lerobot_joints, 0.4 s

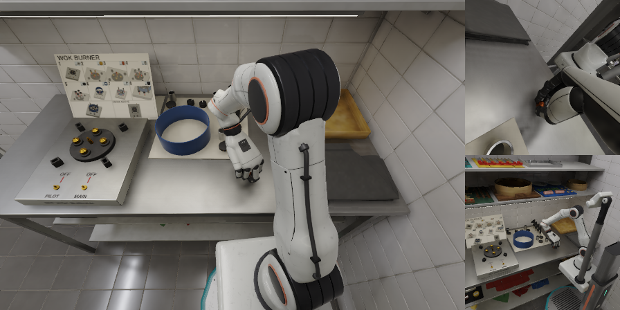R joints -15 26 109 -39 98 140, 446 44 22, 0 0 -100, -87 -49 0, 6, tips 21 53 176, 34 80 178, 8 81 177, -14 57 89, -30 57 80. Torso joints 512. Base. Camera 16 150 711, 60 -6 -80, -10 -100 0
{"j1.pos": -14.6, "j2.pos": 25.6, "j3.pos": 109.2, "j4.pos": -38.7, "j5.pos": 97.6, "j6.pos": 139.9, "grip.pos": 4, "thumb_x.pos": 20.7, "thumb_y.pos": 53.1, "thumb_z.pos": 175.9, "index_x.pos": 34.1, "index_y.pos": 79.7, "index_z.pos": 178.5, "middle_x.pos": 8.4, "middle_y.pos": 81.3, "middle_z.pos": 177.4, "ring_x.pos": -13.9, "ring_y.pos": 57.2, "ring_z.pos": 89.1, "little_x.pos": -29.9, "little_y.pos": 56.6, "little_z.pos": 80.2, "t1.pos": 512.4, "forward.pos": 0.0, "left.pos": 0.0, "turn_left.pos": 0.0}

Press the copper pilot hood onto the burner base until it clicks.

{"j1.pos": -14.5, "j2.pos": 24.2, "j3.pos": 109.1, "j4.pos": -39.6, "j5.pos": 99.5, "j6.pos": 138.8, "grip.pos": 0, "thumb_x.pos": 22.9, "thumb_y.pos": 67.5, "thumb_z.pos": 171.1, "index_x.pos": 32.0, "index_y.pos": 69.5, "index_z.pos": 174.4, "middle_x.pos": 8.0, "middle_y.pos": 74.5, "middle_z.pos": 174.4, "ring_x.pos": -13.8, "ring_y.pos": 58.5, "ring_z.pos": 82.4, "little_x.pos": -29.7, "little_y.pos": 58.4, "little_z.pos": 75.0, "t1.pos": 512.4, "forward.pos": 0.0, "left.pos": 0.0, "turn_left.pos": 0.0}
